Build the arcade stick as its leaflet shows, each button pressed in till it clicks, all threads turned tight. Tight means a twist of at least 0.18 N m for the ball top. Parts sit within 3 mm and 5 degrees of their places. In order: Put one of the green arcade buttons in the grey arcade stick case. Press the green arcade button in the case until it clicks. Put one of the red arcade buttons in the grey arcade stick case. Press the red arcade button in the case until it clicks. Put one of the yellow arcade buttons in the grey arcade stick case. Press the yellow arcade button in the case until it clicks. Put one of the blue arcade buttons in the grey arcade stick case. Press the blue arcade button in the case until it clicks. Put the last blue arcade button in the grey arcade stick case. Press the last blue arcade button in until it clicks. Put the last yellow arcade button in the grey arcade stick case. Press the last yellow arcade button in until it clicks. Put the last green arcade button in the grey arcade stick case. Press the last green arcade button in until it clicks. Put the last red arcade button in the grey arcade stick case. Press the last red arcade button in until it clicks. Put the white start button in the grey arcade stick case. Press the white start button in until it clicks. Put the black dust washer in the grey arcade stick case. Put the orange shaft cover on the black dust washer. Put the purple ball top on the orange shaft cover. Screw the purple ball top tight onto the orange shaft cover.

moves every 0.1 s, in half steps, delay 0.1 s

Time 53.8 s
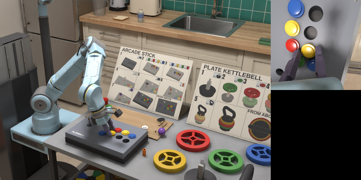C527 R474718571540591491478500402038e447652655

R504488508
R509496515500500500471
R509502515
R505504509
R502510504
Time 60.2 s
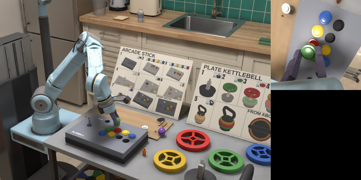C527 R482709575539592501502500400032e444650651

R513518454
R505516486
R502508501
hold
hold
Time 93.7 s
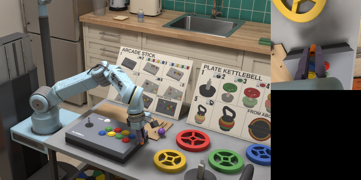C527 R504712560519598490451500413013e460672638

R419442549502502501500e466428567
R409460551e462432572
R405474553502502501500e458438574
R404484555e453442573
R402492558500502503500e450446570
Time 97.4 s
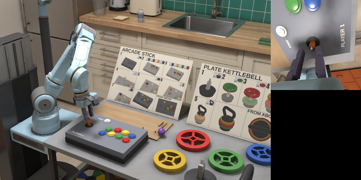C527 R447706592518598489451499413030e430640677

R532410502493440509500
R549416503490428513507
R569430506490424513500
R586446506491422511500
R596466507494422511500
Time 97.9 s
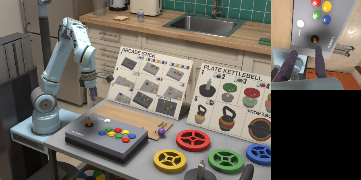C527 R460684593514599491511490401044e419633670

R601482507494424511500
R602498509493424509500
R604508510494422508500
R601518507495422509500
R601526507495422509500e575550472
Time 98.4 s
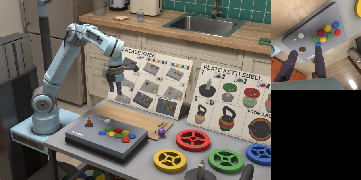C527 R487682596509599495576489436044e434641660

R598534508497424508500e579560480
R597540509498420506500e578566477
R592548508498422506500e572572475
R588554508498422506500e568578472
R583564507498420506500e563578468
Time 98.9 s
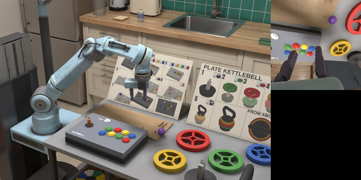C527 R513693598505600497600495504044e454660653

R576568506501422506500e553578465
R566578506502422504500e546574470
R553584503502426504500e534568479
R532572502500438503500e523544493
R516556502500454503500e514526505
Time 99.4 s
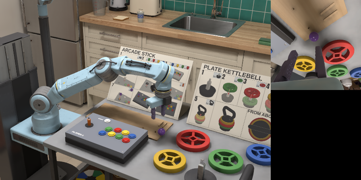C527 R531714599500600500572500570044e466679646

R504530501500474500500e508512509
hold
hold
hold
R499526502
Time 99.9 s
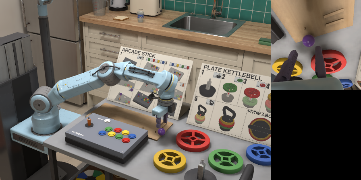C527 R532719600500600500559500581044e467680647

R499550502
R499556502
R498544499500500500495
R497526498
R496510495
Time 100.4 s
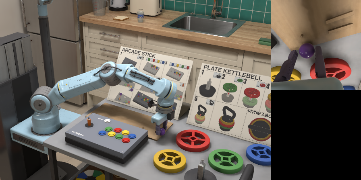C527 R532731600500600501559500581039e469683651

hold
hold
R500498500500500500485
hold
R500500500
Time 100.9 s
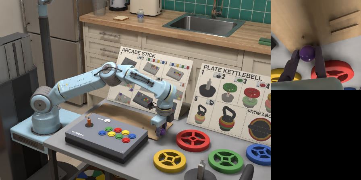C527 R532731599500600500559500581033e469683651

hold
hold
hold
R500478500
R493458499500498500500
R464450497500480500500
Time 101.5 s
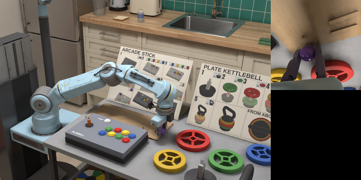C527 R532728599500600500559500581032e468681650

R430454496500458500500
R407460496500442500500
R400468495499432502500e435406528
R395472494499426502500e430410522
R394470496499424502500e436426524
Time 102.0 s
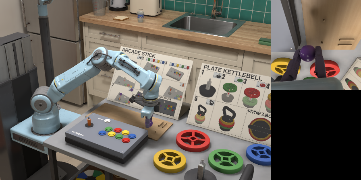C527 R510717598501600500515500599032e453658658

R394474496500424503500e439438526
R395476494500426503500e440444519
R397476493500428500500e430444512
R395478494500426500500
R395478494500426500500e417446499
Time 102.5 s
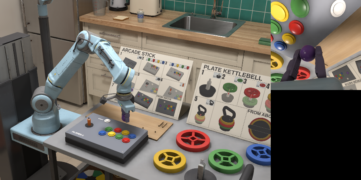C527 R481710596501600500447500585032e434641662

R394478493500426500500e413450498
R397482496499428502500e405452489
R395484494500428503500
R402490495502430501500
R418498494500440500500
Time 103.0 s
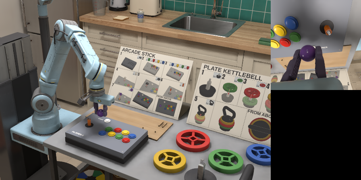C527 R452705595500600500405500531032e408629660

R451506498500464500500
R483510499
hold
R500502500
hold
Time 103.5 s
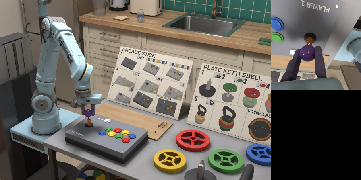C527 R443706594500600500400500509032e402627659

hold
R503502502
R506504502
R503506502
R502506501
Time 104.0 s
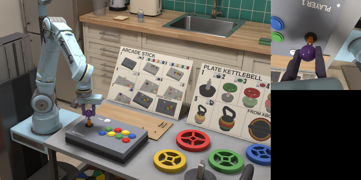C527 R444707595500600500400500509032e403628659

R500508500
R500510500
R500510500
R500512500
hold
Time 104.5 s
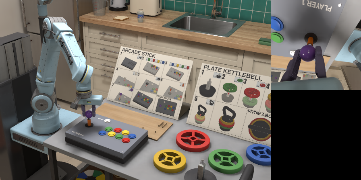C527 R444708595501600500400501509032e403628659

hold
R500506500
R500498500
hold
R498498499
R498504499
R500508500
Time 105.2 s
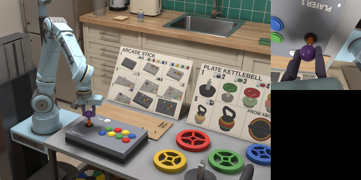C527 R444708594500600500400500509032e404628659

R500508500
R500506500
hold
hold
hold
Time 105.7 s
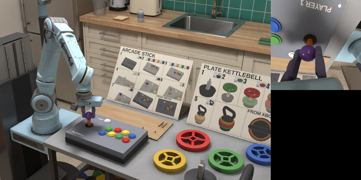C527 R444710594500600500400500509032e404628659

R502504501
R502508501500506500500
R504508505500542500500e505502504
R507508511500582500500e511504511
R509508512500604500500e524506521
R513508510500612500500e539510528
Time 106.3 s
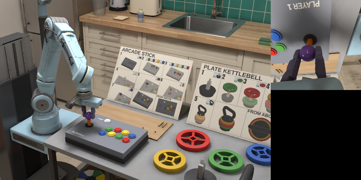C527 R445710596500600500418500557032e406628661

R514508508500616500500e553518533
R516508505499618502500e569526538
R517508501499620502500e585536541
R518508496500620500500e593546540
R516508492500620500500e598556533
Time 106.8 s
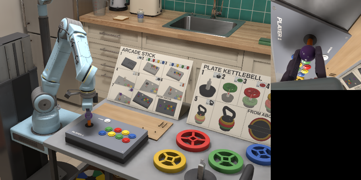C527 R449710598500600500514500599032e424636672

R514508488500620500500e602564526
R511508486500620500500e599570516
R508508483500618500500e592574506
R505508481500622500500e588578495
R500506480500620500500e581580487
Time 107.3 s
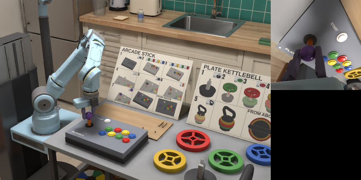C527 R452710595500600500595500530032e449654676

R499506484500588500500
R497506490500540500500
R496506495500510500500
hold
R497506498500500500510
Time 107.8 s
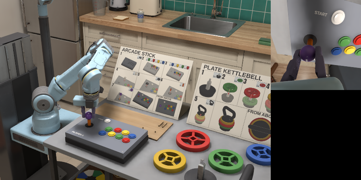C527 R452710593500600501600500490032e456661674

R498506496500500500508
hold
R498502499
hold
R499502507499468502500
R502500517500420500500e455452518
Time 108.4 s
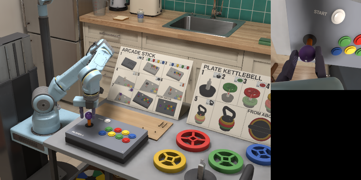C527 R452711593500600501600500493040e454660675

R500498520500390500500e432432516
R495500519500384500500e418426507
R489500517500382500500e411426497
R485500513498384499500e409432487
R481500508500384500500e404438476
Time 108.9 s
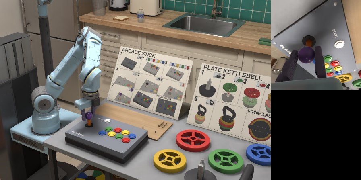C527 R451711598500600500556500583040e432641675

R481500505500382500500e403446465
R480500500500382500500e408454459
R481500495501384498500e419464455
R485500491501386498500
R486500489498388499500
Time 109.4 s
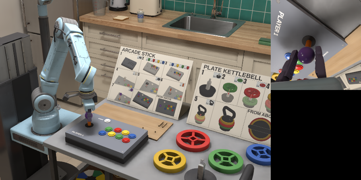C527 R446711598500600501450499587040e409629664

R490498487498396499500
R495498484500398500500
R499500484500410500483
R500500490500444500500
R501500496500482500500
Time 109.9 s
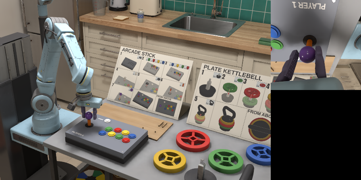C527 R444711595500600500401500513037e405628659

hold
R502502501500508500500
R504502505500544500500e504500505
R504502511500582500500
R507502511500602500500
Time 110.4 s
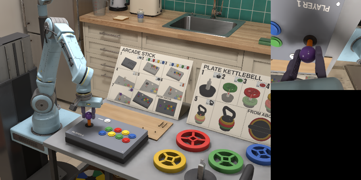C527 R444711595500600500405500531032e406628660

R510502510500608500500
R513502510500612500500e544514532
R515502507500614500500e556522536
R516502502500620500500
R516502499500620500500
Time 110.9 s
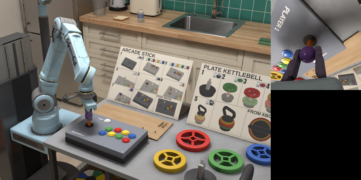C527 R447711598500600500478500598032e419633669

R516502495499620502500
R515502491499620502500
R511500489500620500500e598568521
R509500485500622500500e598576511
R505500484499620502500e588578500
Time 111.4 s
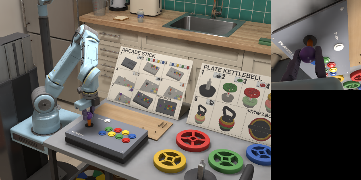C527 R451711597500600500579499562032e444650676

R504500482499620502500e580580491
R499500482499620502500e575580482
R495500484499620502500e567578476
R494500485499594502500e548562477
R495500494499544502500
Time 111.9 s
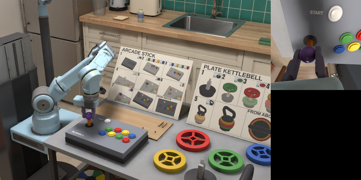C527 R452711592501600501591500458032e462669672

R497500498499512502500
hold
hold
R498500499500500500510
R500500497500500500509
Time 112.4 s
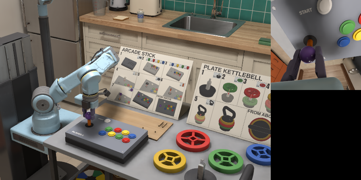C527 R452711592500600500586500448032e462670671

hold
hold
R502498504499474502500
R507500511500426500500
R509500517500392500500e446434524
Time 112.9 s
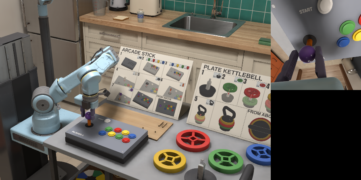C527 R452711592500600500593500462041e459665673

R504500518500382500500e437430522
R498500519500384500500e429428516
R491498518500386500500e420426509
R489500517500384500500e414428499
R485500513500384500500e410432488
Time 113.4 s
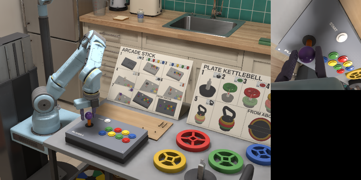C527 R452711597500600501575500566041e438645676

R483500509500382500500e405436479
R481500505498382499500e403442468
R480500500500386500500e410452460
R480500497500384500500e416462455
R483500492500386500500
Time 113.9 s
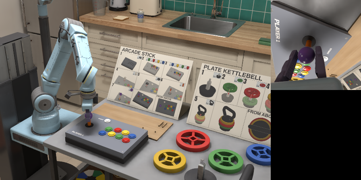C527 R447711599500600500473500596041e413631667

R486500489500388500500
R488500486501394498500
R494498485501398498500
R499498484500406500483
R503500490500440500500
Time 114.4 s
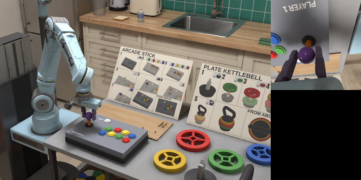C527 R444711595500600500404500527041e405628659

R502500494500478500500
R501500498
R502500501500506500500
R502500504500540500500
R505500509500580500500e507502513
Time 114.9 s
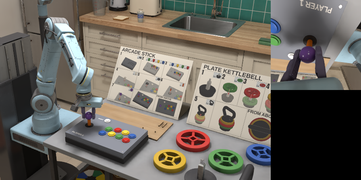C527 R444711595500600500401500514032e406628659

R507502511500602500500
R510502510498612499500
R513502510500616500500
R515502507500618500500
R516502502499622502500
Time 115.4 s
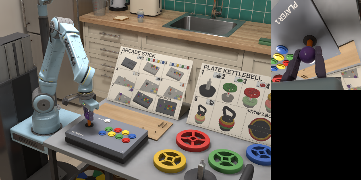C527 R446711598500600501456500590032e415631667

R517500498499622502500
R515500494499620502500
R515500491499622502500
R511500489499620502500
R508500486499620502500e593574511
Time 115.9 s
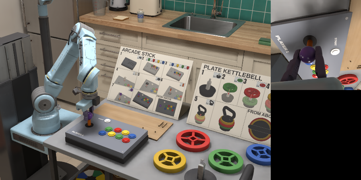C527 R451711597500600501563499578032e439646676

R505500484499620502500e590580502
R502500481499622502500e583582491
R499500482499620502500e574580484
R494498482499620502500e567580476
R493498487499592502500
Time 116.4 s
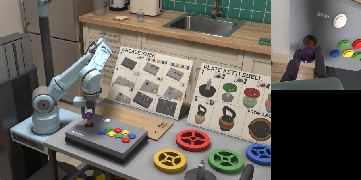C527 R452711593501600501597499476032e460667673

R496498492499544502500
hold
R498498499499502502500
hold
R498498499499502502510
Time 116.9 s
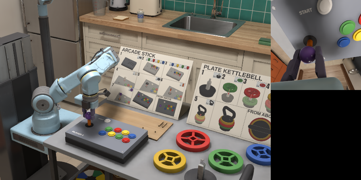C527 R452711592501600500586500448032e463671672

R500498497500500500508
R500498497500500500500
hold
R502500504499474502500
R507500511500426500500
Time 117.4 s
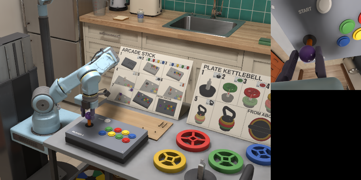C527 R452711592500600500587500450041e462669672

R509500517500392500500e446434524
R504500518500382500500e437430522
R498500519500382500500e428424517
R491500518500384500500e420424509
R489500517500382500500e413428501
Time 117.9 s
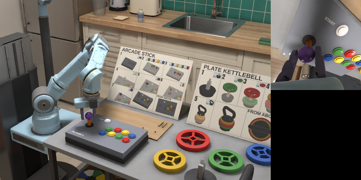C527 R452711596500600501588499547041e444649676

R486500515500382500500e407430489
R483500509500386500500e406436477
R481500505500382500500e403442468
R479500501498384499500e408452461
R480500497498384499500
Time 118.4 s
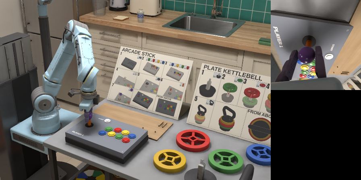C527 R448711599500600501495499600041e418633670

R483500492500384500500
R484500488500390500500
R488498486500396500500
R494498485500400500500
R502500484500404500483
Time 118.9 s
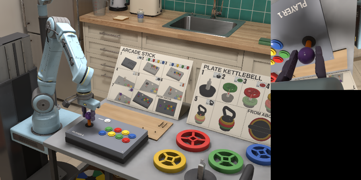C527 R444711596500600500411500545041e405628660

R501500488500438500500
R501500496501478498500
hold
hold
hold
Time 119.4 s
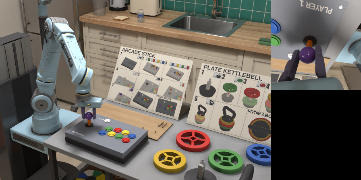C527 R444711594501600500400500509033e405628659

R502500501500506500500
R502500504499540502500
R504500511499580502500e509502515
R506500512500602500500e517504521
R510500510500610500500e532510527
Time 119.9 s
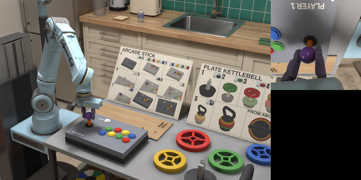C527 R444711596500600500412500547032e407628662

R513500510500614500500e547516534
R515500507502616501500e563524539
R516500502502618501500
R517500498500620503500
R516500495499620502500
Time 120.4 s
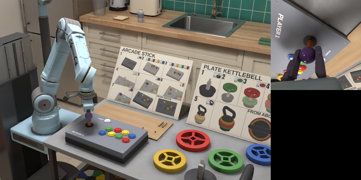C527 R448711598501600500501500600032e425636672

R515500491499618502500
R513500487499620502500e596570519
R509500485499618502500e594576510
R506500482499618502500e588578500
R503500480499620502500e583582491
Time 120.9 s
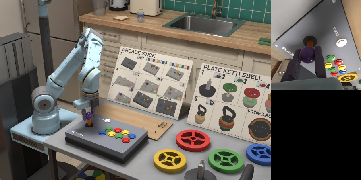C527 R452711596500600501590499543032e449654676

R499500479499620502500e575582482
R495500481499620502500e565580475
R494498485499592502500e548562477
R495498491499544502500e523530487
R496498495499512502500
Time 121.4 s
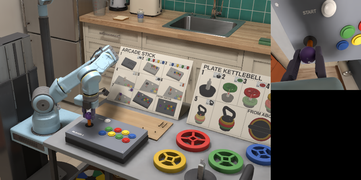C527 R452712592501600501586500450032e463671672

hold
hold
R498498496499500502510
R498498496499500502509
hold
